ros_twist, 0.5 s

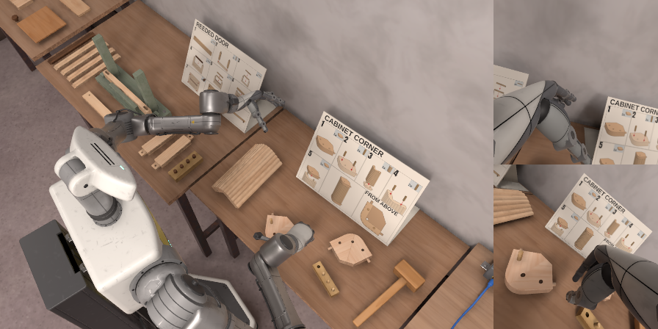R 489 -126 98, 3 2 -100, 96 26 4, 11, tips 15 31 135, 17 70 135, 7 47 80, -11 44 71. L 658 245 272, 39 -66 -64, -86 -51 1, 104, tips 9 10 133, 25 -112 135, 6 -113 135, -11 -113 131. Camera 145 -606 1572, 21 48 -85, 83 -55 -10

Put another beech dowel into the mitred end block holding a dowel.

right_twist: {linear: {x: 0.028, y: -0.206, z: -0.002}, angular: {x: -0.03, y: 0.04, z: 0.04}}
right_gripper: {position: 0.011}
right_thumb: {thumb_x: 0.000, thumb_y: 0.000, thumb_z: 0.000}
right_index: {index_x: 0.000, index_y: 0.000, index_z: 0.000}
right_middle: {middle_x: 0.000, middle_y: 0.000, middle_z: 0.000}
right_ring: {ring_x: 0.000, ring_y: 0.000, ring_z: 0.000}
left_twist: {linear: {x: 0.000, y: -0.001, z: 0.000}, angular: {x: 0.00, y: 0.00, z: 0.00}}
left_gripper: {position: 0.104}
left_thumb: {thumb_x: 0.000, thumb_y: 0.000, thumb_z: 0.000}
left_index: {index_x: 0.000, index_y: 0.000, index_z: 0.000}
left_middle: {middle_x: 0.000, middle_y: 0.000, middle_z: 0.000}
left_ring: {ring_x: 0.000, ring_y: 0.000, ring_z: 0.000}
